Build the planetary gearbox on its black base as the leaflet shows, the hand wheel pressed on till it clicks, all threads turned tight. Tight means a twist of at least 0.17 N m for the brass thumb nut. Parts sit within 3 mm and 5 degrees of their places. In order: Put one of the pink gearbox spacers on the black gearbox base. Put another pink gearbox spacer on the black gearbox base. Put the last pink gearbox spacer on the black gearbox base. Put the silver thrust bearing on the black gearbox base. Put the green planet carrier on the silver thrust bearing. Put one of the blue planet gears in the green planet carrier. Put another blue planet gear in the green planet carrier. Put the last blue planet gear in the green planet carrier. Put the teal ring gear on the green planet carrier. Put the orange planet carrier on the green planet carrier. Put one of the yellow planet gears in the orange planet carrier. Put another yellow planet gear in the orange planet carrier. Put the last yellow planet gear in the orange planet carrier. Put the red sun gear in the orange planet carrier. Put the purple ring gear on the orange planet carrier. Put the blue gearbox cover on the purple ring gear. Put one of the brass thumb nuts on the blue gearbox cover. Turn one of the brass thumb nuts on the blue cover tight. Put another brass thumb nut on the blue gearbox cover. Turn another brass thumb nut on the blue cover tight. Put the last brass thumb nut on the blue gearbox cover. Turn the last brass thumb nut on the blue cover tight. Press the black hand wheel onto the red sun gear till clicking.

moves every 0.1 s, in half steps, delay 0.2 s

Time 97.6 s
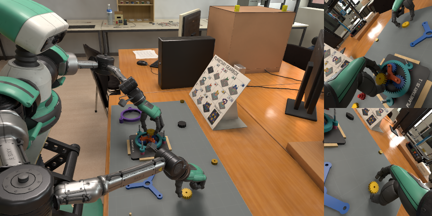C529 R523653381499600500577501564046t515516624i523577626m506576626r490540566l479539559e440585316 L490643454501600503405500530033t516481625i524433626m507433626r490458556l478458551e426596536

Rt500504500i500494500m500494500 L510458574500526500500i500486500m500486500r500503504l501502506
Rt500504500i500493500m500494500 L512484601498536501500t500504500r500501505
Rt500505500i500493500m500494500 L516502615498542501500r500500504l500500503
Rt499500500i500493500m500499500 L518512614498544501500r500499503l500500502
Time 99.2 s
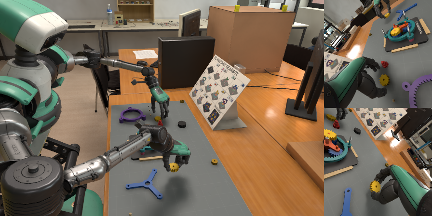C529 R511644404500600499579501562029t516522624i524566626m506565626r490540559l479540554e445582320 L498650502501600501436500577061t515491625i524415626m507415626r490459566l478461559e406593550

R451466599500502500500r500501498l500501499e547484554 L500498500500502500500
R449482600500504500500e549492564
R452498596e547500571
R456512586500502500500r499502499l500501499
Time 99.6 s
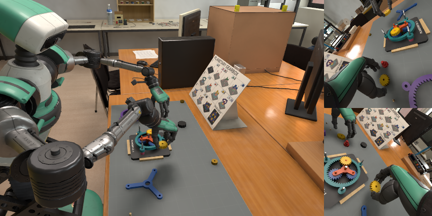C529 R502634424500600499580501560029t516522624i524566626m506565626r490541557l479540552e454579329 L498650502501600501437500577061t515491625i524415626m507415626r490459566l478461559e406593550

R472524553
R489532520
R498524501
hold
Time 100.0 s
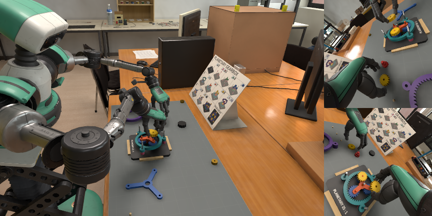C529 R493636441500600499581501559029t516522624i524566626m506565626r490543556l478541551e462580342 L498650502501600501437500578061t515491625i524415626m507415626r490459566l478461559e406592550

hold
R500500500
hold
hold
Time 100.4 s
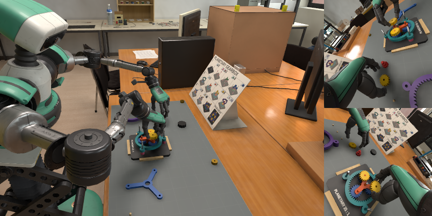C529 R493639441500600499581501559029t516522624i524566626m506565626r490543556l478542551e462582342 L498650502501600501437500578061t515491625i524415626m507415626r490459566l478461559e406592550

R501506497502500499500
R502510499504498498500
R502512499
R500512500
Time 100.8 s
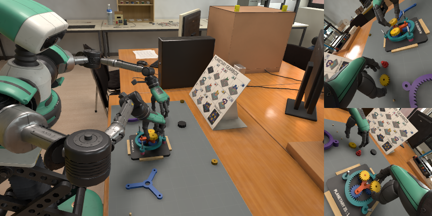C529 R493640441500600500581500559029t516522624i524566626m506565626r490543556l478542551e462582342 L498650502501600501437500578061t515491625i524415626m507415626r490459566l478461559e406592550

R500514500
R500514500
R500508500
hold
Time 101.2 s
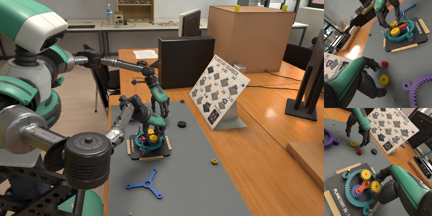C529 R493643441500600501581499559029t516522624i524566626m506565626r490543556l478542551e461584342 L498650502501600501437500578061t515491625i524415626m507415626r490459566l478461559e406592550

R498500501
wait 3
R500498500t500506499i500496499m500497499 L497514499501498502500t500496500i499504500m500506500
R500496500t499500500i500499500m500499500 L497526499
Rt500499500i500501500m500501500 L497532499t500496500i500505500m500506500
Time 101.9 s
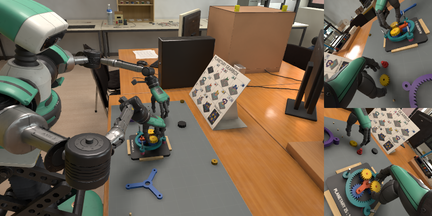C529 R493644441500600501581499559028t516522624i524566626m506565626r490543556l478542551e461584342 L498650502501600501437500578061t515491625i524415626m507415626r490459566l478461559e406592550

R500496500t500499500i500502500m500502500 L500526500t499496500i500505500m500506500
R499484498t500499500i500503500m500503500 L500514500t499496500i500505500m500506500
R500468496t500498500i500503500m500503500 Lt500496500i500505500m500506500
R507450486500498500500t500495500i500509500m500508500r500498504l500499503e495470487 Lt500496500i500506500m500506500
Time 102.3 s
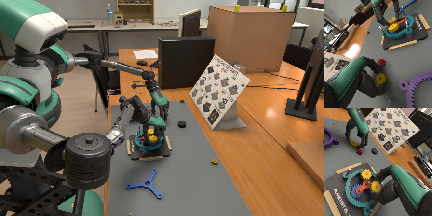C529 R493643441500600501581499559032t515520625i524567626m506567626r490543556l478542551e461584342 L497656502500600501436499577049t515486625i524421626m507423626r490459566l478461559e406594549

R516440471500496500500t500497500i500507500r500499504 Lt500496500i500506500m500506500
R529454451500492500500t500501500r500498507l501498506 Lt500495500i500506500m500506500
R537478432500488500500t500502500i500501499r500500504l501500504 Lt500495500i500506500m500506500
R543492423498486501500i500500499r500500503l500500503 L499500498t500495500i500506500m500507500
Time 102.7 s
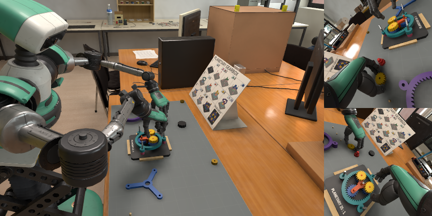C529 R495634438501600501580499560043t515516625i524575626m506574626r490542559l478541553e460579339 L497657502500600501436499577037t515481625i524428626m507431626r490459566l478461559e406595549

R543494423498486501500r500500502l500500502 Lt500500499i500506500m500501499
R544496425500486500500r500500502 Lt500496499i500502499m500503498
R542496426500486500500 L500498500t500491499i500502499m500504498r500500499l501500499
R542494426498488501500r500500501l501500501e472494470 L500482500t501486498i499503499m500506498r500500497l501500497
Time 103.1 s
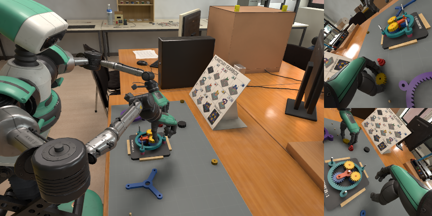C529 R503631423500600500574500568042t515518625i524576625m506576626r490541563l478540558e453579328 L497656501500600501436499577031t515480625i524435626m507435627r490459566l478461559e406595549

R540494429498488501500r500499501 L499460498t501489498
R532496443500490500500 L495436487500506500500i499505499r500500497l500500497
R520498461500492500500r500499501l500499501 L489422470500512500500r500500497l500500498
R511498480 L481430441500520500500t501490498l500500498
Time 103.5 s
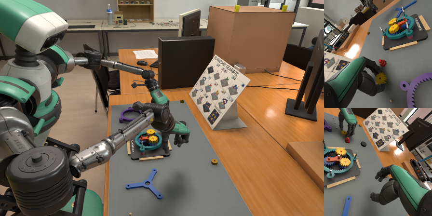C529 R512630408499600500567500574042t515518625i524576625m506576626r490541565l479540559e447578322 L497653501500600501436499577029t515478625i524434626m507435626r490460563l479460557e406594549

L472446414500528500500r500500497l501499498
L468460398500532500500e533492486
L468468394500532500500t501489498r500499497l500499498e540492481
L467480392498536501500l500500498
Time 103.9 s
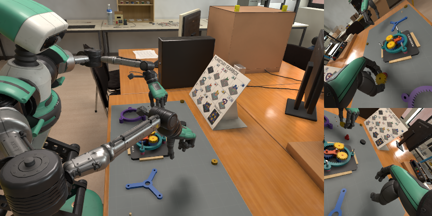C529 R515630403499600500564500577042t515518625i524576625m506576626r490540566l478539560e445579320 L494639490500600501447499585029t515479624i524435626m507435626r490460560l479460554e408591549

L467488392498538501500l500500498
L466496393498538501500r499499498l500499499
L466500393500536500500
L470506402500534500500e550508455
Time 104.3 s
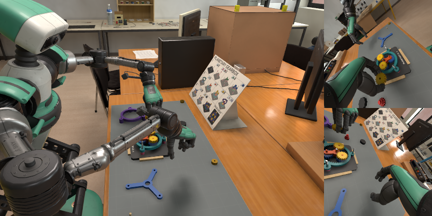C529 R515630403499600500564500576042t515518625i524576625m506576626r490540566l478539560e446579320 L487634467501600501471500596029t515478624i524435626m507435626r490459557l479459552e418591543

L475512420500528500500e541506459
L484526452498516501500e522512475
L492534482
L500524500
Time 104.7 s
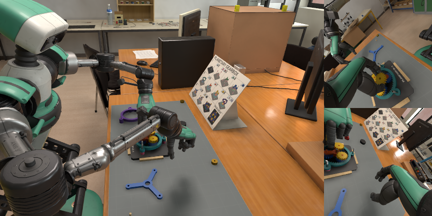C529 R515630403499600500564500576042t515518625i524576625m506576626r490540566l478539560e446579320 L481635447501600501494499600029t515478624i524435626m507435626r490458556l478458551e428593534

L501506502
hold
hold
hold
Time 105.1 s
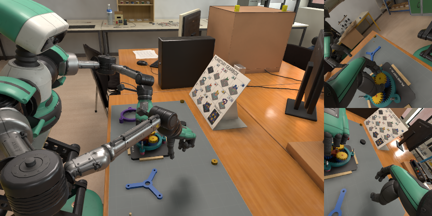C529 R515630403499600500564500576042t515518625i524576625m506576626r490540566l478539560e446579320 L480640445500600500497500600029t515478624i524435626m507435626r490458556l478458551e429595533

hold
L503506501
L506512500501498502500
L504512498
L502510499
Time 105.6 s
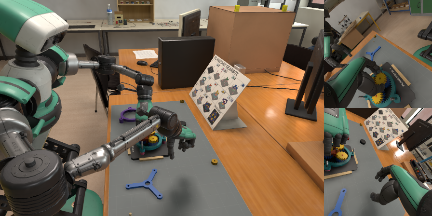C529 R515630403499600500564500576042t515518625i524576625m506576626r490540566l478539560e446579320 L480641445500600500497500600029t515478624i524435626m507435626r490458556l478458551e429595533

L500512500
L500514500
L500510500
hold
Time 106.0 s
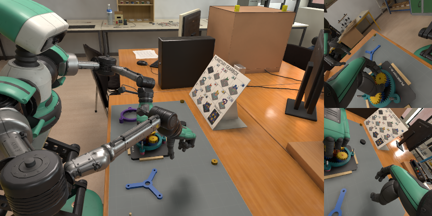C529 R515630403499600500564500576042t515518625i524576625m506576626r490540566l478539560e446579320 L481643445499600500496500600029t515478624i524435626m507435626r490458556l478458551e429596532

hold
L500498500t501491499m499505499r500499500
R499500503 Lt500497500i500501500m500502500
R497502514 L500496500t500501500i500499500m500499500r500501500
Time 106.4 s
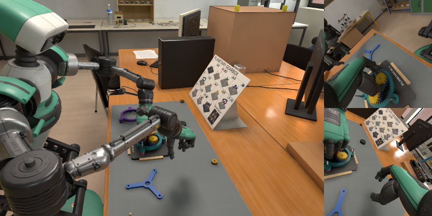C529 R515630403499600500564500576042t515518625i524576625m506576626r490540566l478539560e446579320 L481645445499600500496500600029t515478624i524435626m507435626r490458556l478458551e429597532

R494504533 L500494500t500501500i500499500r500501500
R488506559 L498482501t500502500i500498500m500498500
R484508581e535494537 L498466505t500502500i500497500m500497500
R481508595e543492549 L494448522500502500500t500505500i500493500m500493500r500500501l500501501
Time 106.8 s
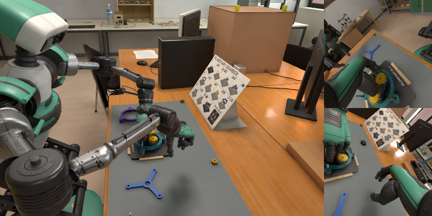C529 R514630407499600500565500576042t515518625i524576625m506576626r490540566l478539560e447579322 L481644445499600500496500600032t515480625i524433626m507434626r490459556l478458551e429597532

R482504601e546496559 L486442543500506500500i500491499m500490499r500501502l500502504
R481504604e548500567 L477462575500510500500t500502499r500501506l500501503
R482500605e545498570 L471486597500514500500t500499500r500501504l501502503
R482498605e541498576 L468498609500516500500i500499500m500499500r500500503l501501504
